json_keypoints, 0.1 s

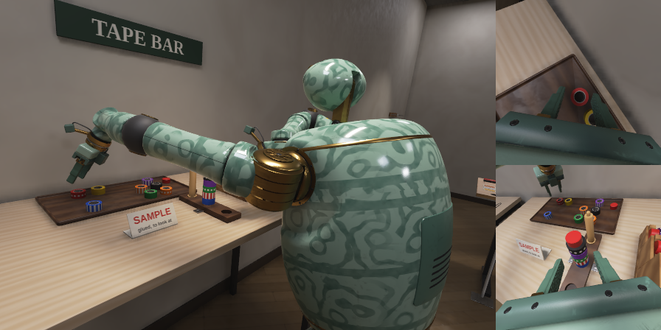R 437 129 125, 63 53 -57, 64 -77 0, 56. L 742 488 76, 28 42 -86, 82 -58 -2, 50. Base. Camera -224 604 345, 74 -63 -22, -63 -77 8
{"right": {"points": [362.0, 65.9, 193.2, 412.7, 158.4, 124.7, 461.6, 100.3, 124.5]}, "left": {"points": [708.2, 437.2, 179.3, 770.1, 467.9, 75.2, 713.1, 508.0, 76.4]}, "base": [0.0, 0.0, 0.000]}

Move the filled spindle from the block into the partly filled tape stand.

{"right": {"points": [362.1, 65.8, 193.3, 412.8, 158.5, 124.8, 461.7, 100.3, 124.4]}, "left": {"points": [708.2, 436.1, 179.0, 770.5, 467.0, 75.2, 713.6, 507.1, 76.3]}}
